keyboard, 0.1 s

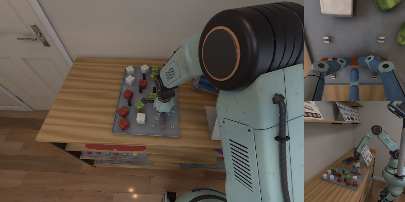R 55 658 363, 1 100 0, 55 -1 84, 18, tips 0 -17 146, 15 8 147, -15 9 147. Base. Camera 698, 0 83 56, 100 0 0

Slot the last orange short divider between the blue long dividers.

> f1 x18 thumb 0 9 -4 index -11 -7 -6 middle 11 -7 -6
